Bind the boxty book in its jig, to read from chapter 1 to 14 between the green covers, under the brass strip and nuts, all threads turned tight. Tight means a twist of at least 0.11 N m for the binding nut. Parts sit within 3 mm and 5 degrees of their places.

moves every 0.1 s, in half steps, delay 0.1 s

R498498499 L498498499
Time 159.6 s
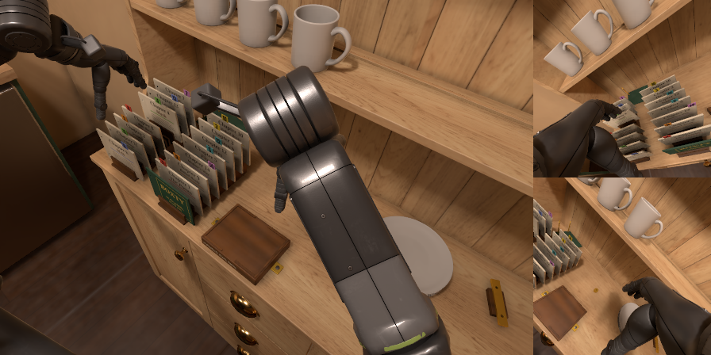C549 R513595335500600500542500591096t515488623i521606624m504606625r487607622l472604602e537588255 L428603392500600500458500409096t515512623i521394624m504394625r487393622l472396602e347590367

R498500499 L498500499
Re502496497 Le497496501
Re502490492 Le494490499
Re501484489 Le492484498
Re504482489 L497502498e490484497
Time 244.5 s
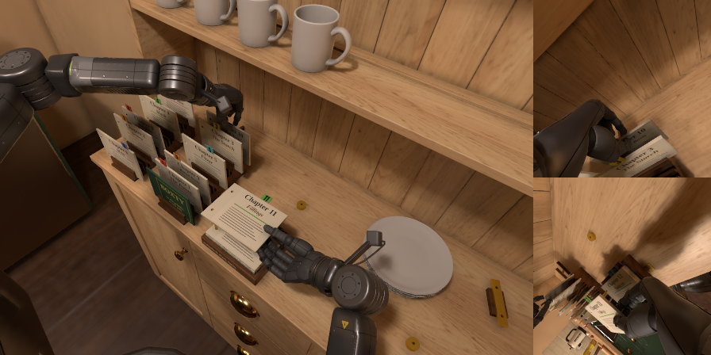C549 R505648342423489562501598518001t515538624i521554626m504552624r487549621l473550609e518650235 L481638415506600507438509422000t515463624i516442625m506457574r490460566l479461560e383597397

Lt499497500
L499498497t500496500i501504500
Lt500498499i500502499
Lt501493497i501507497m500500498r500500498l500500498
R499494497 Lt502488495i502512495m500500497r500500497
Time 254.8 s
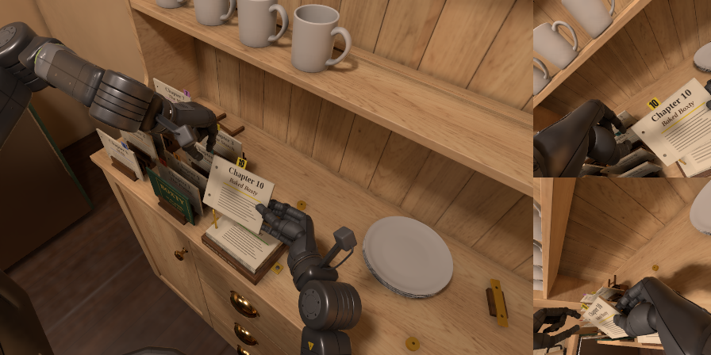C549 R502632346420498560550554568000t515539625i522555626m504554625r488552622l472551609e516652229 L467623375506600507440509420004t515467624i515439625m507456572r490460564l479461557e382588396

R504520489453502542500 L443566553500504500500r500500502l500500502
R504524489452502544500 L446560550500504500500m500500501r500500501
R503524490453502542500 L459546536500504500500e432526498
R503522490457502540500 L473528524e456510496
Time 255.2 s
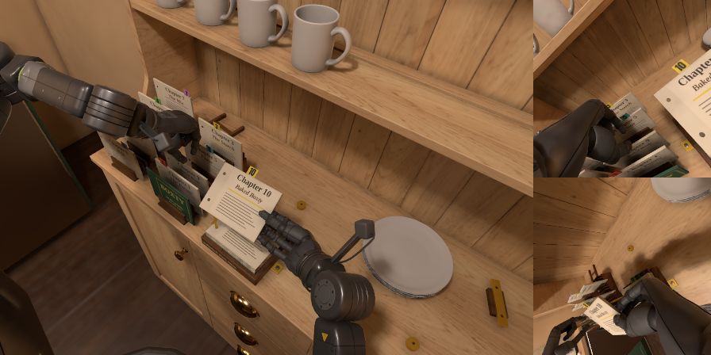C549 R504637344422495563528586542000t515539625i522555626m504554625r488552622l472551609e519648231 L456637386506600507438509422005t515468625i515439625m507456574r490460566l479462559e365597397

R505520491462502534500 L488512509
R503518490468502528500
R503510495477502519500
R500506496486500513500
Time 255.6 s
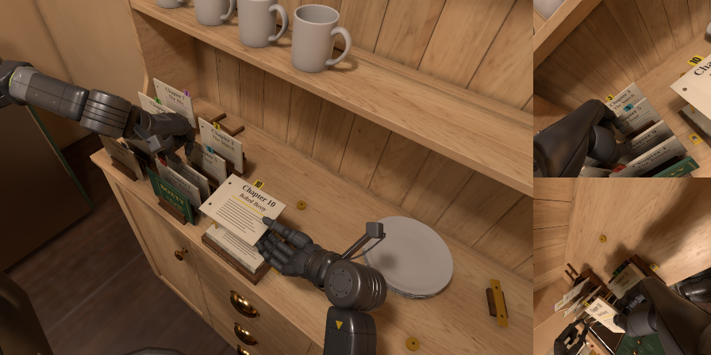C549 R505641342425493566507598518000t515539625i522554626m504554625r488552622l472551609e520645234 L454640388506600507437509422005t515468625i515439625m507456574r490460566l479462559e362597396

R499502497
hold
hold
hold
hold
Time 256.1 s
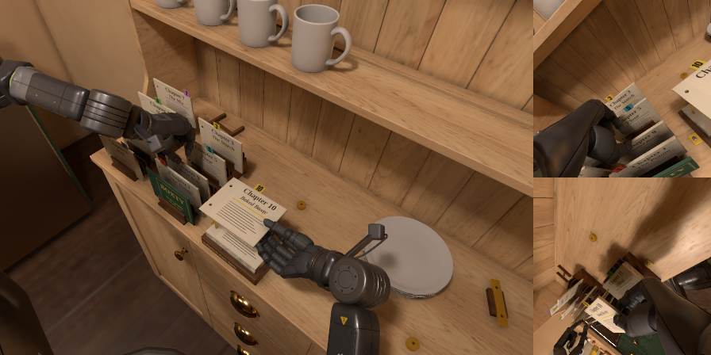C549 R505642342425494566503599514000t515539625i522554626m504554625r488552622l472551609e520645234 L454639388506600507438509422005t515468625i515439625m507456574r490460566l479462559e362597396

L499498497
R500496496
L500498496
hold
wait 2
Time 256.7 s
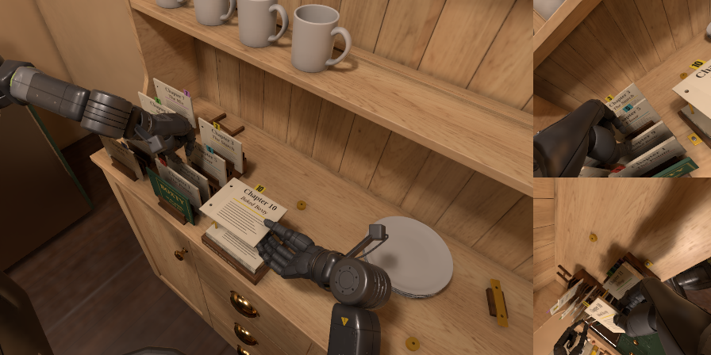C549 R505642342425493566504599514000t515539625i522554626m504554625r488552622l472551609e520645234 L454640388506600507438509422005t515468625i515439625m507456574r490460566l479462559e363597396

R500502500497502501500 L498512499
R502504501496502500500 L498526499
R503504499494502499500 L498534499
R501504498494502499500i498489496m501498499 L498532499500502500500
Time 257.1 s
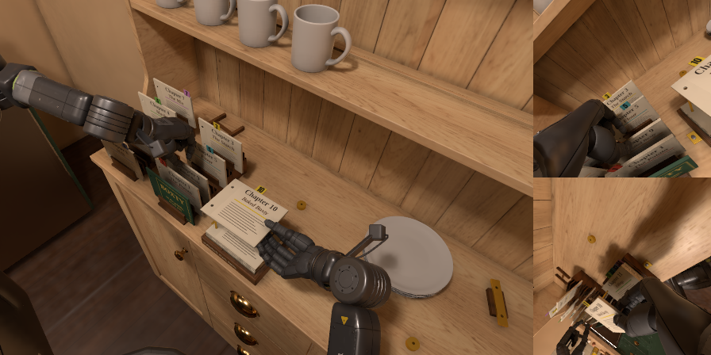C549 R505643342426496567504599511000t515539625i522554626m504554625r488552622l472551609e521644235 L454644388506600507438509422005t515468625i515439625m507456574r490460566l479462559e363599397

R501510498 L498520499
R498514499 Lt500496500i500502500
R498516499 L499498497t500494500i500504501
R498516499 Lt500494500
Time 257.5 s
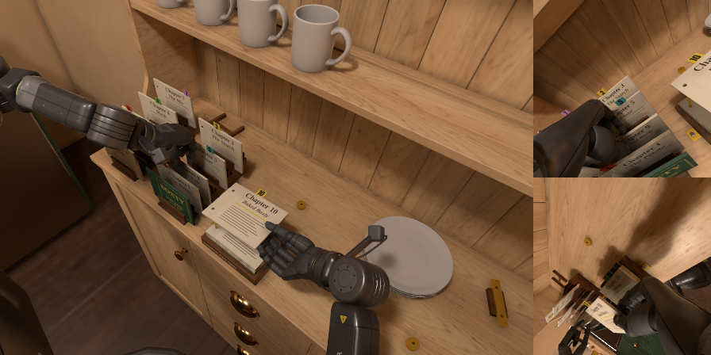C549 R506646343426497568504599509000t515539625i520554626m505554625r488552622l472551609e520645234 L454647388506600507437509423002t515465625i516440626m507456574r490460566l479462559e362600397

R498516499 Lt500494500i501506500
R498514499 Lt500494500i501508499
R498508499 Lt500497499i501505499
Lt501492497i502509497m500500499r500500499l500499499
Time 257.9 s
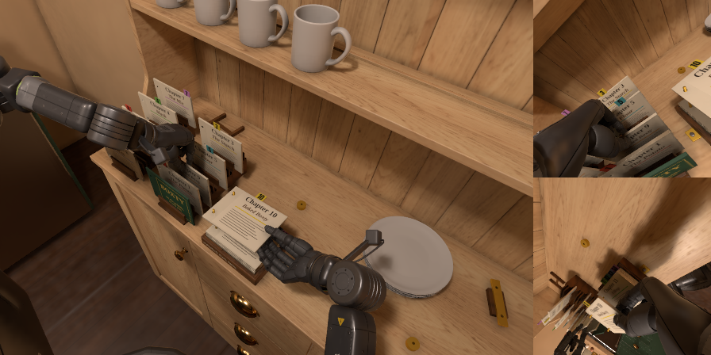C549 R505649343426497567504599509000t515539625i520554626m505554625r488552622l472551609e520646234 L454647388506600507437509423000t515461625i516444627m507456574r490460566l479462559e362600397

Lt502487494i503514494m500500497r500500497l501500497
Lt502485494i503515494l501499497
R499498497 L499494497t501484494i502515494m500500497r500500497
R498506496497500498500 L499478497m500500497r500500497l501499497
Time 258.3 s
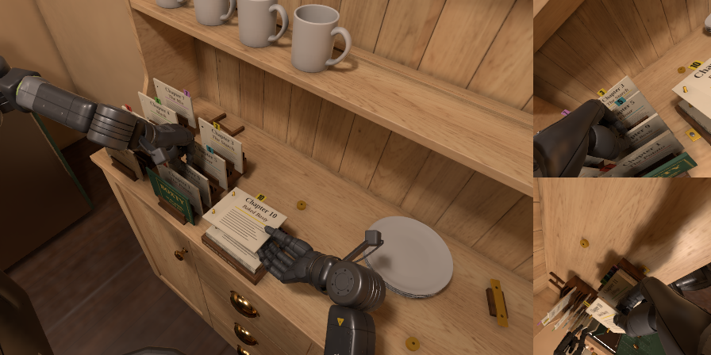C549 R505649343426497567504600509000t515539625i520554626m505554625r488552622l472551609e520646234 L454647388506600507437509423000t516460624i518446626m507456571r490460563l479461556e362600397

R497514498494502494500 L499460497m500500497
R498522499494502490500 L498442499m500500497r500500497
R497528501493500489500 L498428499m500500497r500499497l500500498
R497528501493500489500 L498410499
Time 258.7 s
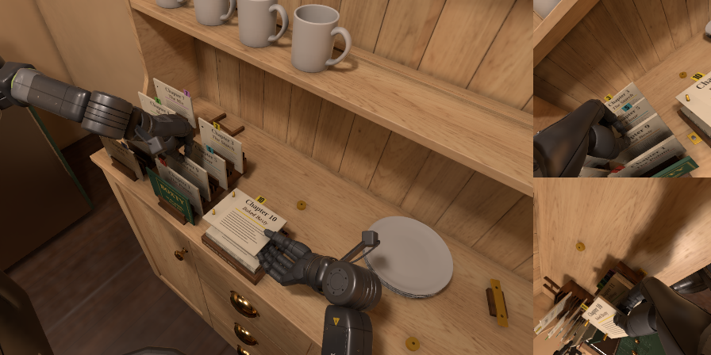C549 R505654343427504568510599504000t515539625i520554626m505554625r488552622l472551609e520646234 L454636388506600507437509423000t514460624i517446626m507456567r490460560l479460554e362597396

R497520501493502492500t500511496i500491496m500499499 L499400497t503485495m500500497r500499497l500500498e507456495
R499510497t500504499i500497499r500499500 L502394497e513450494
R499502497499500497500t500499500i500501500m500501500r500501500l500501500 L506398490
R502498497t500499500i500502500m500501500r500502500l500502500 L529428468500498500500m500499498r500499499l500499499
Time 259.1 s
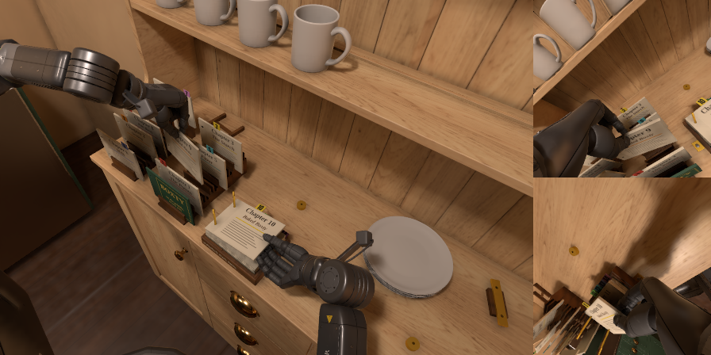C549 R505657343428509568514599501002t515537625i521555626m505554625r488552622l472551609e520646234 L455616388506600507437509423000t514460624i517446626m507456565r490459557l479460552e365588395

R503498495t500499500i500502500m500502500r500503500l500503500 L555464444
R511502488t500498500i500502500m500503500r500503500l500503500 L572490430502496501500
R519504479i499502500 L576498426503496499500t504485494r499499499l500499500e602468486
R525498473504500498500t500493499i500508499m500507500r500509500l500509500 L574504427503496499500e602470478
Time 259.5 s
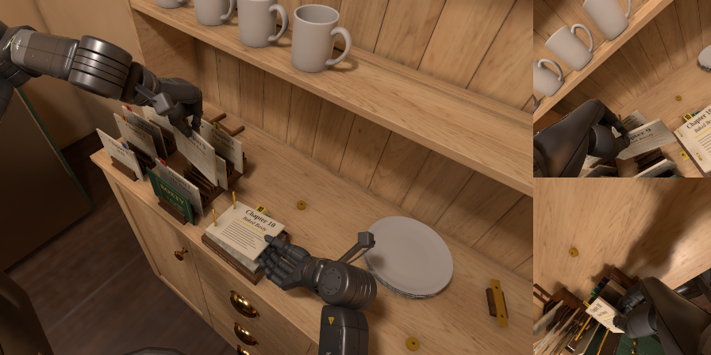C549 R507658341427510568514599501007t515535625i520558626m505557625r488556622l472554609e520646233 L468612375505600507439509422000t515460624i517446626m507455563r490458556l478459551e384581394

R524488474508498493500i500508499r500509500l500509500 L572502426501496498500e601476472
R513478485518498485500i501505499 L567504430501496498500e597482467
R503472495528496479500t500498500l500506500 L562504439e586488466
R495464502537496471500 L544502454501498498500e562490471
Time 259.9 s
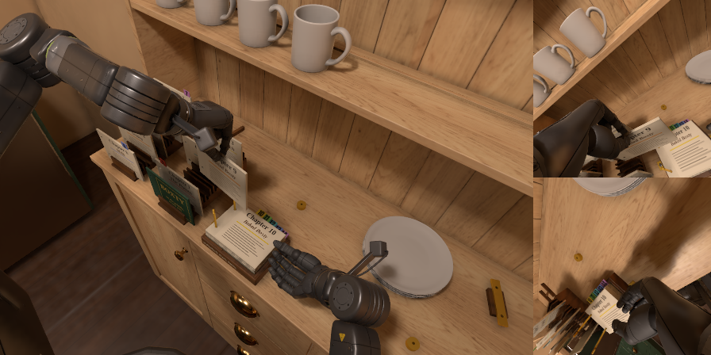C549 R511655338427509568522597510019t515530624i521565625m505563625r488564622l472563609e520645229 L481613363506599509441510420000t515460624i517446626m507455563r490458556l478458551e400577389

R492460507544496467500i500499500m499501500l500503500 L526500471
R489454507548494463500 L510498487
R489452507549494461500
R489452507551494462500
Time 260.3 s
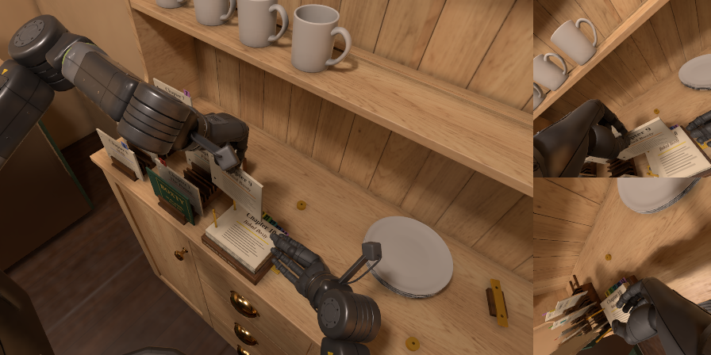C549 R510646339426505567545577544019t515529624i521564625m504564625r488565622l472566609e518649222 L487613357506599509441511420000t515460624i517446626m507455563r490458556l478458551e409576384

R491452508551494462500
R491452508551496462500e475532495
R491452508551496462500e473534503
R492456507548494463500
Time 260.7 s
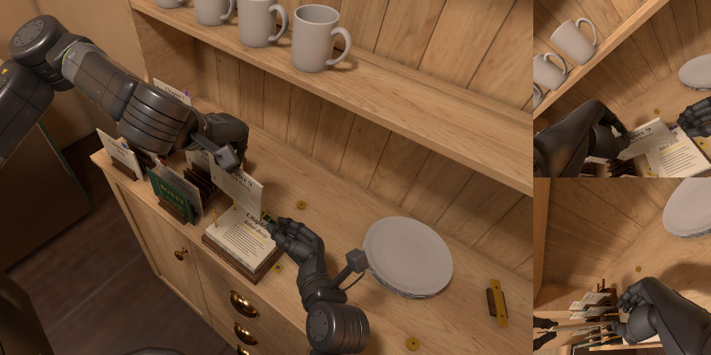C549 R508636341424501565560541569019t515529624i521564625m504564625r488565622l472566609e513655220 L487613357506599509441511420000t515460624i517446626m507455563r490458556l478458551e409576384

R492458507544494467500
R493466505535496474500
R493474505527498481500
R495480502521498484500
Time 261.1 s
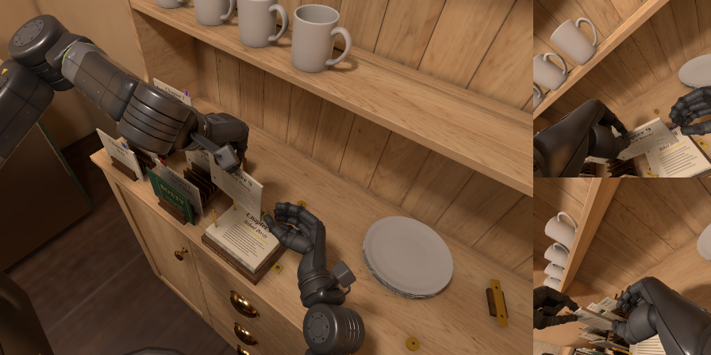C549 R507630342422500563563512577019t515529624i521564625m504564625r488565622l472566609e510659223 L487613357506599509441511420000t515460624i517446626m507455563r490458556l478458551e409576384

R495484502516498488500
R497490501508500493500
hold
hold
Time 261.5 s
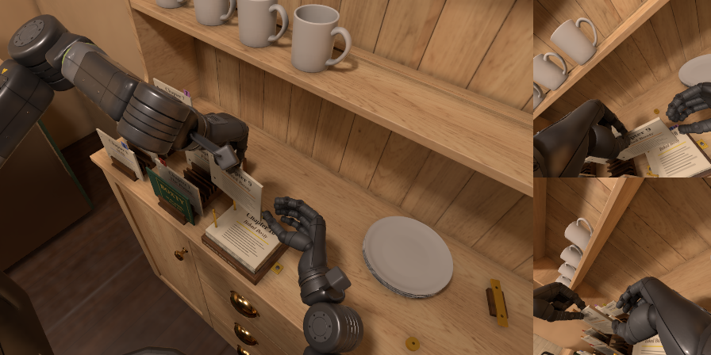C549 R507627342422500563563501578019t515529624i521564625m504564625r488565622l472566609e508661225 L487613357506599509441511420000t515460624i517446626m507455563r490458556l478458551e409576384

Lt505485495r500499500
hold
hold
R496498500 L497498501
R495498502 L496498502
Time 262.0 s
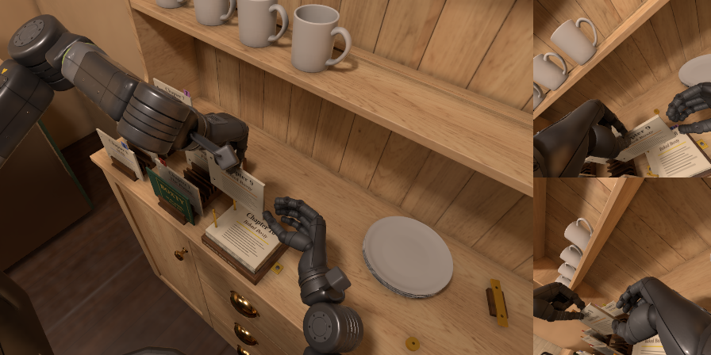C549 R507627342422500563563501578019t515529624i521564625m504564625r488565622l472566609e508661225 L487613357506599509441511420000t516460624i517446626m507455563r490457556l478458551e409576384

R495498502
L496498500
hold
hold
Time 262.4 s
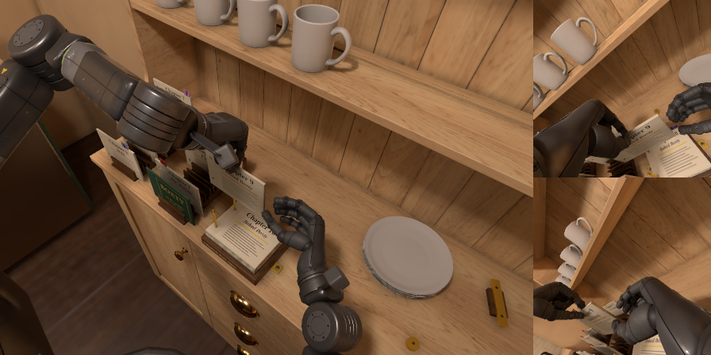C549 R506627342422500563563501578019t515529624i521564625m504564625r488565622l472566609e508661225 L487613358506599509441511420000t516460625i517446626m507455563r490457556l478458551e409576385

R486498508501500498500
R474496517
R469496522503500499500
R472496521504500498500t500503500i500499500m500498500r500496500l500497500
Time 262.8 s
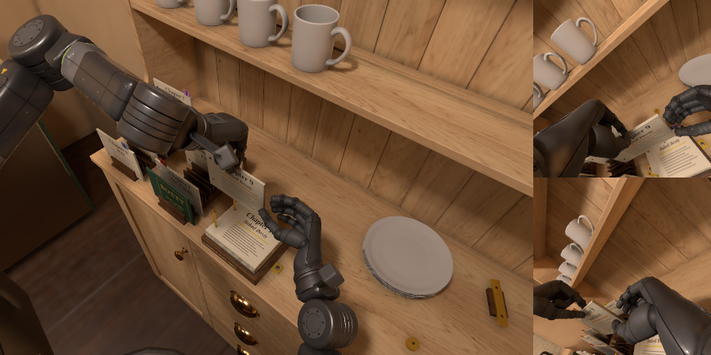C549 R503627345422500563563500578019t515529624i521564625m504564625r488565622l472566609e507662227 L487613358506599509441511420000t516460625i517446626m507455563r490457556l478458551e409576385

R481498512t500505500i500496500m500495500r500494500l500495500
R491498504 L498500499
R497500498t500504500i500496500m500495500r500494500l500495500
R498502499t500504500i500496500m500495500r500494500l500495500 L498502499
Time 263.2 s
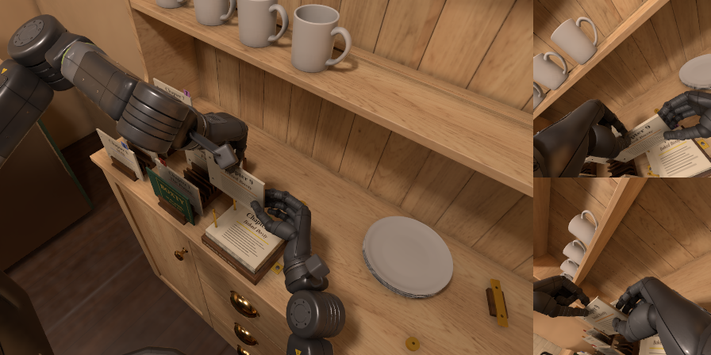C549 R500627347422500563563498578011t515534624i521560625m504560625r488559622l472562609e507663229 L487614358506599509441511420000t516460625i517446626m507455563r490457556l478458551e409576385

R498502499t500504500i500496500m500495500r500494500l500495500 L497502498
R498502499t500504500i500496500m500495500r500495499l500495500 L497502498
R498502499t500504500i500496500m500495500l500495500
R498502499t500499500i500496500r500499499 L498502499t502489496i501511496
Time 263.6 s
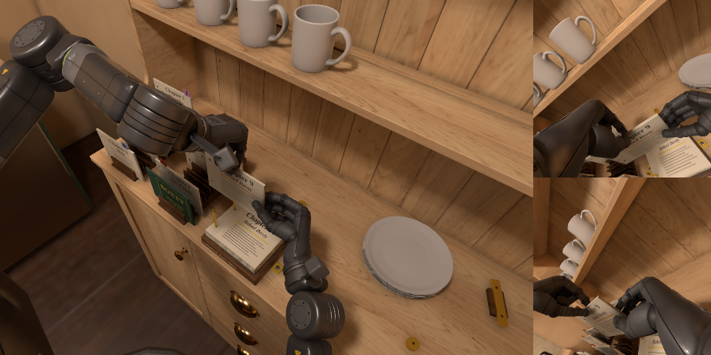C549 R501628347422500563563498578003t515537625i521556625m504554626r488553622l472555609e507663228 L486615358506599509441511420000t516460624i517446626m507455563r490457556l478458551e409576385

Ri500495500m500500499 L498502499t500496499i500504499
R498502499t500506498i500499499m501498499l500497500 L498502499t500501500i500499500
Rt501513497i500498499m501498499 Lt501501500
R497502501497500501500t502518495i500496498m501496499r500499500 L496498500t501502500i500498500
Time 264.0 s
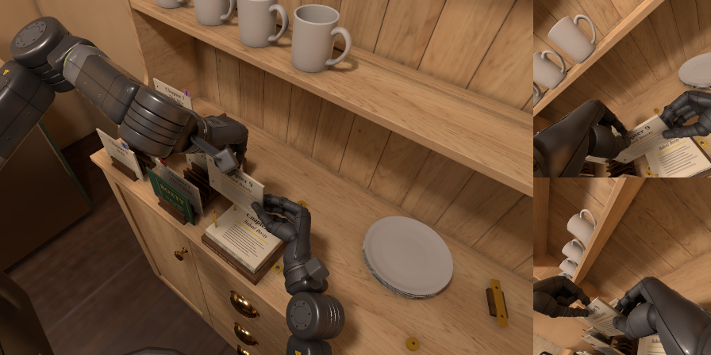C549 R501629347422500563563498578002t515536625i521554625m504553625r488553621l472552609e506663228 L487615358506599509441511420000t515462625i516444626m507455563r490457556l478458551e409577385

R498500499494500506500t501517494i499493497m500495497 L496480500t501502500i500498500
R499500497490500510500t501515495i499491497m500493497l501499500 L491462504t500506500i499495500m500500502r500501501l500501501
R500500496483500513500i499490496r500498499 L466462524i499495499r500500503l500500503
R500500496478500518500t501514495 L437476550i499497500m500501507r500502506l500501504
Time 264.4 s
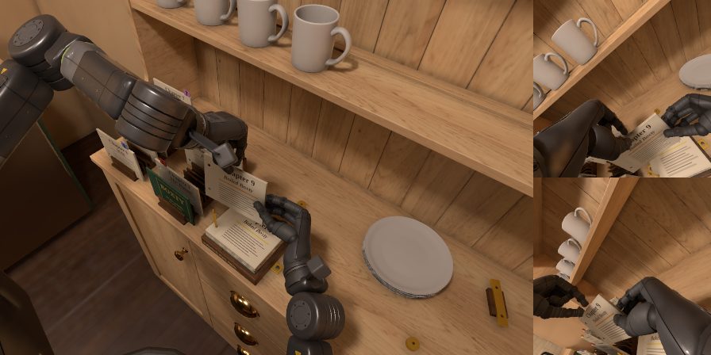C549 R501630347422499563562506578000t516539625i521556626m504553625r488552621l472550609e508661227 L485611358506599509441511420002t516465625i516441626m507455564r490458557l478459552e406575386

R499502497473500524500 L420498568t499501500m500501504r500501503l501503504
R499506497468500528500 L418514575m500502505r500503504l501502505e399528537
R503508495462500534500 L423526576499500502500m500501504r500502503e398532530
R504510493457500540500 L426532573i500500499r500501503e397538524
